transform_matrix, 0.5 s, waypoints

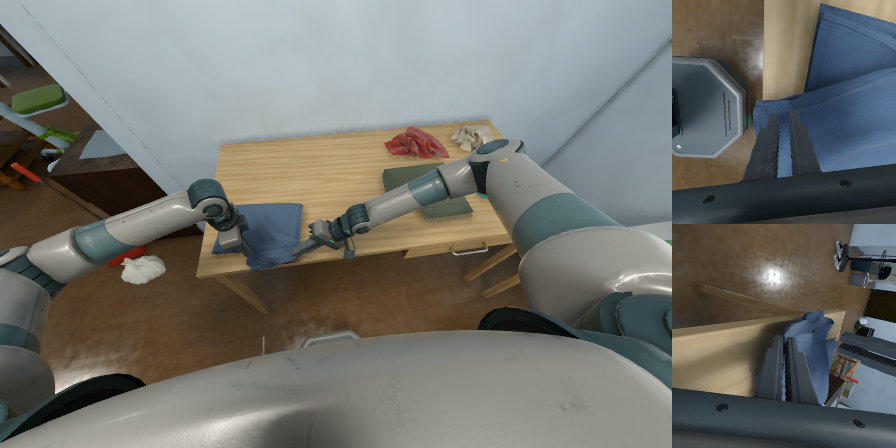R 465 73 837, 1 79 -62, 0 62 79, 5. L 481 225 872, 0 0 -100, 98 20 0, 13. Base. Head -9 57. Camera 125 -10 1525, 53 -8 -84, -15 -99 0
right matrix: -1.000 0.003 0.006 0.465 0.006 0.615 0.788 0.073 -0.001 0.788 -0.615 0.837; gripper: 0.005
left matrix: -0.204 0.979 -0.003 0.481 0.979 0.204 0.002 0.225 0.003 -0.003 -1.000 0.872; gripper: 0.013
base: 0.000 0.000 0.000
head: -0.151 1.001

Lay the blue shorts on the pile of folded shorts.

right matrix: -1.000 0.003 0.005 0.465 0.006 0.615 0.788 0.068 0.000 0.788 -0.616 0.836; gripper: 0.026
left matrix: -0.205 0.979 -0.003 0.481 0.979 0.205 0.002 0.224 0.003 -0.003 -1.000 0.872
